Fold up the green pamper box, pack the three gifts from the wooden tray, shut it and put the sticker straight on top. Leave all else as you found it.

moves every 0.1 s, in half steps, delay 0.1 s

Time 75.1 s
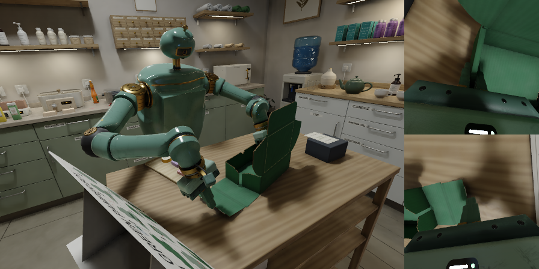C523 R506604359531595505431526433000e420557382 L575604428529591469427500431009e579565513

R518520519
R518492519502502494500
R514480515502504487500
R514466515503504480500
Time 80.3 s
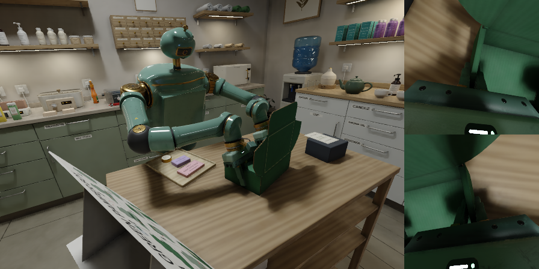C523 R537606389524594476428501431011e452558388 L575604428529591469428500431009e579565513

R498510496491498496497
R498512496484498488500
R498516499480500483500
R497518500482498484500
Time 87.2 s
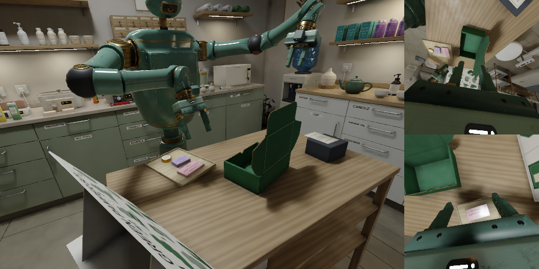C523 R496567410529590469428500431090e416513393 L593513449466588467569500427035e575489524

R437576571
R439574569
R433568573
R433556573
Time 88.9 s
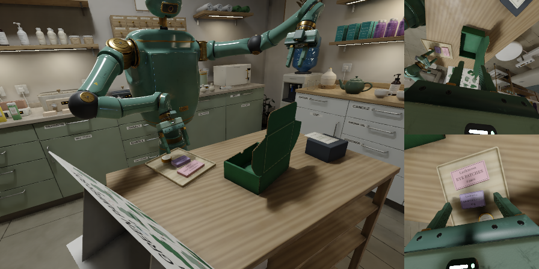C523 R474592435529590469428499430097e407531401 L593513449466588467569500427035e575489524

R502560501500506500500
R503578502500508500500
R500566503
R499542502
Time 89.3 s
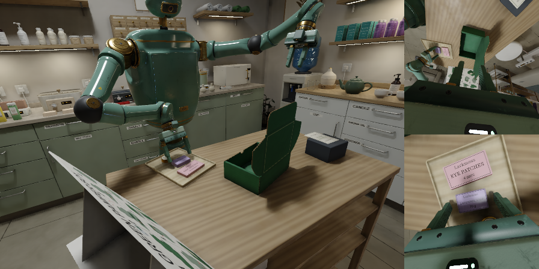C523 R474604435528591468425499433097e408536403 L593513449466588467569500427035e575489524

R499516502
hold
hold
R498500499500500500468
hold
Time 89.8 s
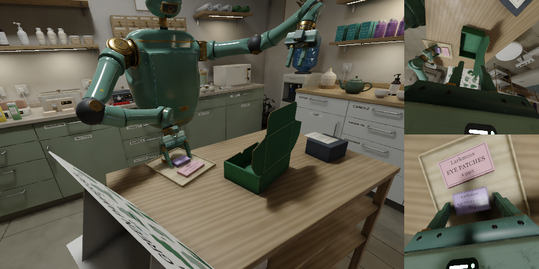C523 R474608435528590468425499433097e408538405 L593513449466588467569500427035e575489524

hold
hold
hold
hold
R510448493
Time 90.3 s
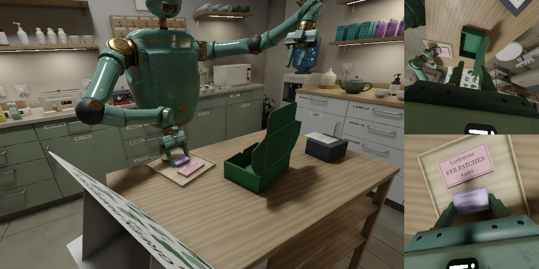C523 R474608435528590468425499433074e408537405 L593513449466588467569500427035e575489524

R522400481
R537390463
R555406446
R571434431500498500500
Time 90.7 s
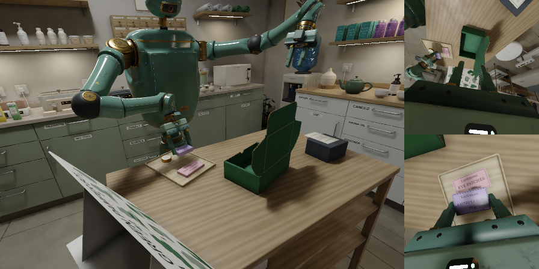C523 R480590429528591468426500433074e409531400 L593512449466588467569499427035e575489524

R581466421
R586484415
R587490413
R591494411497498498500
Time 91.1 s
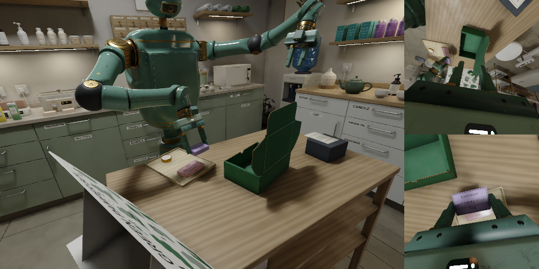C523 R498583412528591469426499433074e417523396 L593513449466588467569499427035e575489524

R590494412
R593494422
R600494432
R608496476
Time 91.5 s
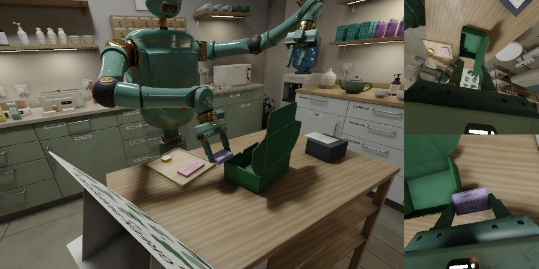C523 R519582394528591469427500432074e430521397 L593513449466588467569499427035e575489524

R615496516
R617496540
R608496546
R566498532
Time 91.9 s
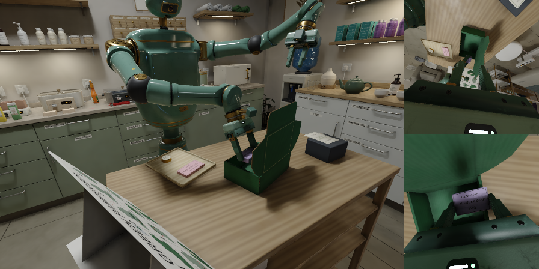C523 R543582398528591469427500432074e453522406 L593513449466588467569500428035e575489524

R522498514
hold
hold
hold
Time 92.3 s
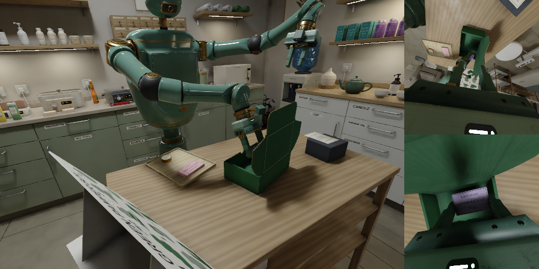C523 R549582400529590469427500432074e461521412 L593512449466588467569500427035e575489524

hold
hold
R502500501
hold
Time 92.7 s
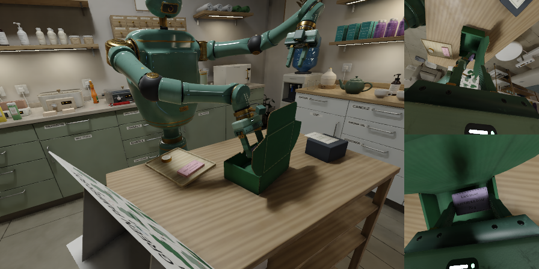C523 R549582401529590469427500432074e461521412 L593513449466588467569500427035e575489524

R499498502
hold
hold
R508538489
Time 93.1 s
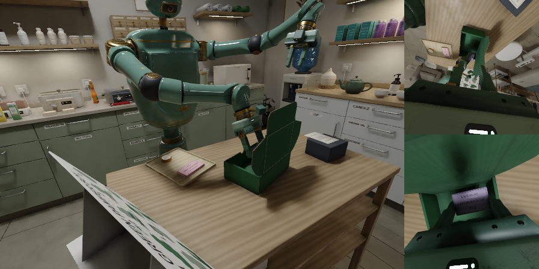C523 R549582401529590469427500432074e461521412 L593513449466588467569500427035e575489524

R518576479
R518592483498498499500
R511588488
R505572494
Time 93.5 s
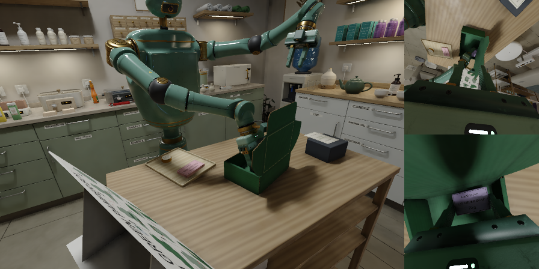C523 R552598397528591469427500432074e466526419 L593513449466588467569500428035e575489524

R501554498498500499510
R500528500498500499508
hold
R499500502
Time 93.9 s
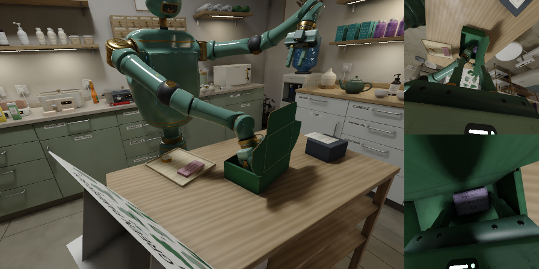C523 R552608397529590469427500432082e471530428 L593513449466588467569500427035e575489524

R499500502
hold
hold
R496448505e476480455
R492396507e459462422
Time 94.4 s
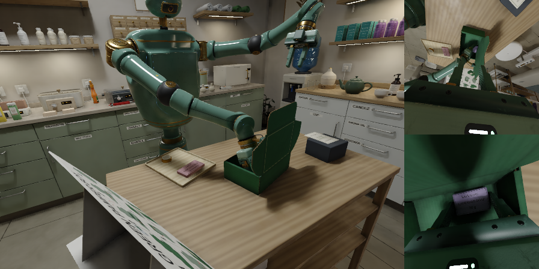C523 R552608397529590468427500432082e471530428 L593513449466588467569500427035e575489524

R470384507502500501500e443458415
R441396509
R411432489
R387472464502502501500
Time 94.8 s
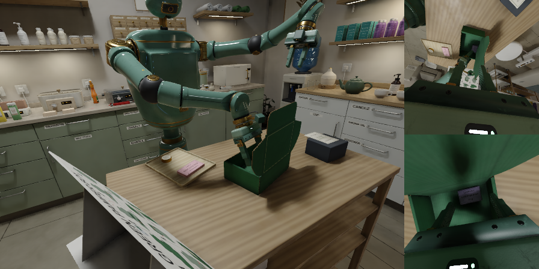C523 R546586398529590468427500431082e458523410 L593513449466588467569500427035e575490524

R372498472504510501500
R366508500506522502497
R374512538506538502500
R383516570508550503500
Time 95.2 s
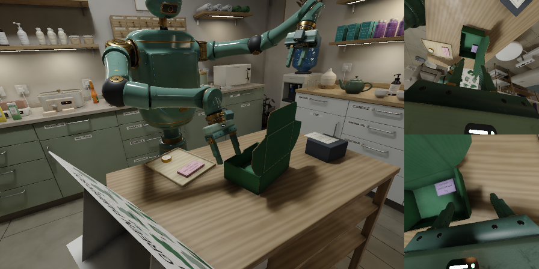C523 R520583393527591468422501437079e434522398 L593513449466588467569500427035e575490524

R388518586508556503497
R387518591508556503495
R389518589510556503500
R389518589510556503500
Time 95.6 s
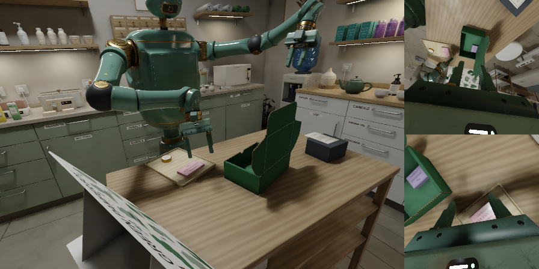C523 R495586410513593465404503472074e423525397 L593513449466588467569500427035e575490524

R386518592509558504500
R388516594508558503496
R389516592508556503500
R389516592508556503500
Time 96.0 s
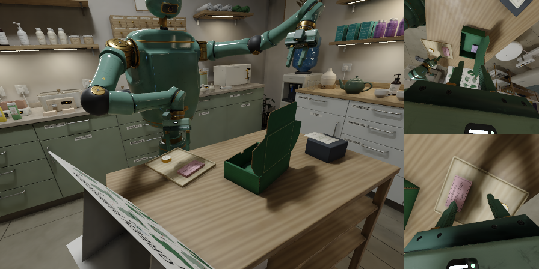C523 R472590429499595468401503513070e418528399 L593513449466588467569500427035e575490524

R427510561506538502500
R468504526
hold
hold
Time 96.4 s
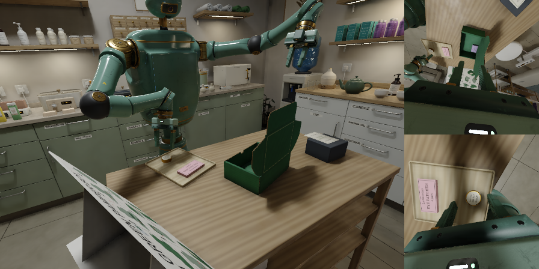C523 R456592442491596474408502539070e416532400 L593512449466588467569500427035e575490524

R500500500
hold
R502512501500512500500
R502542501500538500500
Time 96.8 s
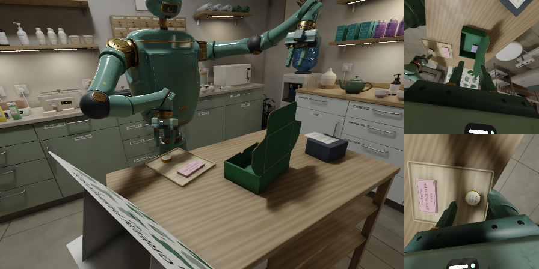C523 R456593442490596474409501540070e416532400 L593512449466588467569500427035e575490524

R500566503500548500500
R500572503500530500500
R502558501500508500468
R500530500
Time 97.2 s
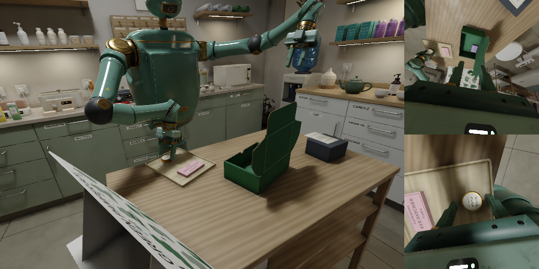C523 R456606442482596478422500562070e416537404 L593513449466588467569500427035e575490524

hold
hold
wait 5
R498498499
hold
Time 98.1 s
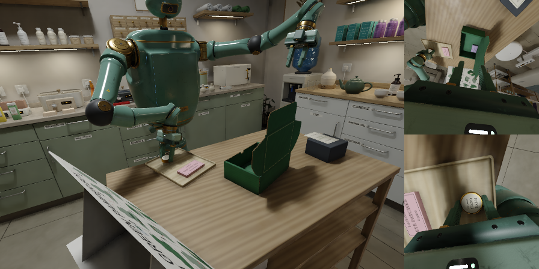C523 R456609442483596478421500562046e415539405 L593513449466588467569500427035e575490524

hold
R509446494500494500500
R521394486500486500500
R541390465500468500500
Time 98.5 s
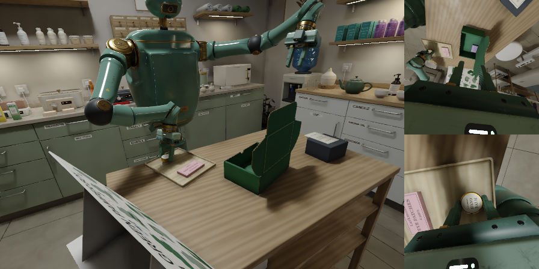C523 R457604442484596477420501560046e416537403 L593513449466588467569500427035e575490524

R563412445500448503500
R587440427500438503500
R598468418499438502500
R601486415498438499500
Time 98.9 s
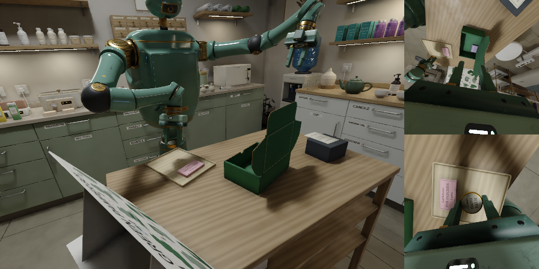C523 R470585431491596474405500530046e421525397 L593513449466588467569499427035e575490524

R603492415500438497500
R605496413500438497500
R605498413497440498500
R603496415497440498500
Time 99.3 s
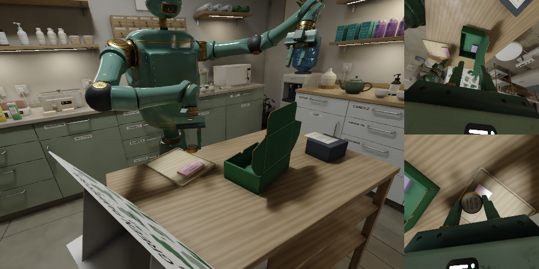C523 R493583413503596473401499485046e424525397 L593513449466588467569499427035e575490524

R603496419500440497500
R607496427500440497500
R608496448498446496500
R611496498497466498500
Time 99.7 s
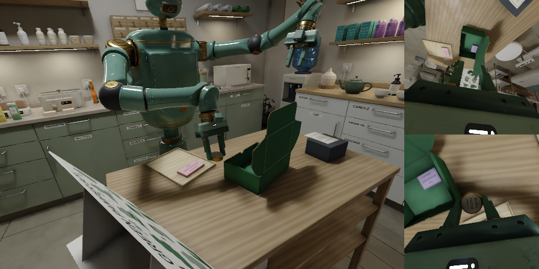C523 R515583396514596478417499444046e435525400 L593513449466588467569499428035e575490524

R607496550
R604496578
R594498578
R559498551500498497500
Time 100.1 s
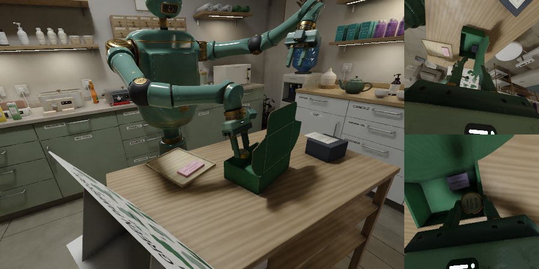C523 R538583402518596479427499432046e456525409 L593513449466588467569500428035e575490524

R518498519
hold
hold
R500540500
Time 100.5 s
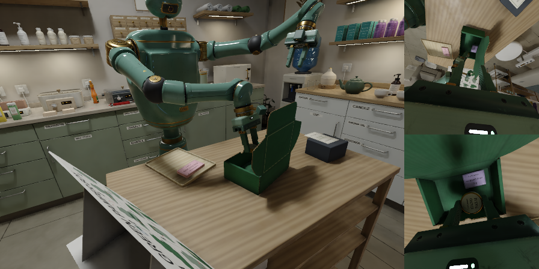C523 R546582409519596480427500431046e463524414 L593513449466588467569500427035e575490524

R500580500
R500594500
R500590500
R499572502
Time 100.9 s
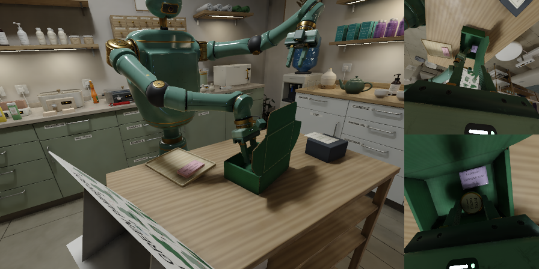C523 R546596409519596480427500431046e464529419 L593513449466588467569500427035e575490524

R499552502498500499510
R499528502498500499509
hold
R498500499
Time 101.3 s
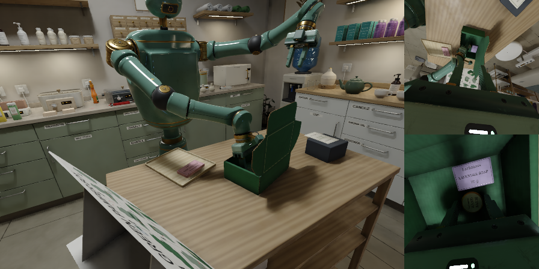C523 R546608409519596479427500432056e466533425 L593513449466588467569500427035e575490524

hold
hold
hold
R500442503
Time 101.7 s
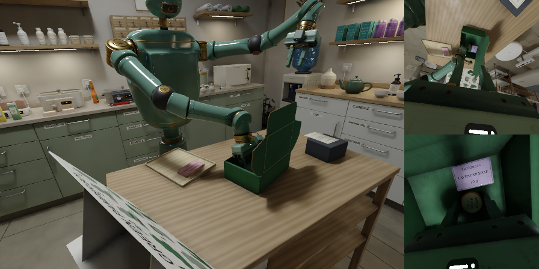C523 R546608409519596479427500432055e466534425 L593513449466588467569500427035e575490524

R497386500
R479376484
R458396466
R429438442
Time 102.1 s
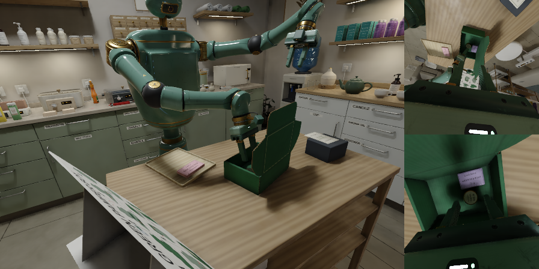C523 R543587407520596479427500431055e461529416 L593513449466588467569500427035e575490524

R403480426502502501503e408488439
R397502438502514501500
R402506467499528502504
R418510503497546500500
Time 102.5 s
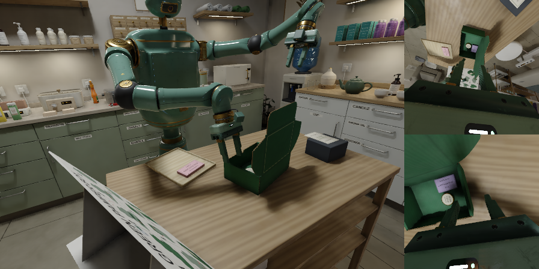C523 R524583393518596478423500437062e443526403 L593512449466588467569500427035e575489524

R432514531494562501505
R438516546494568501500
R437516551496570499505
R435516554496570499500
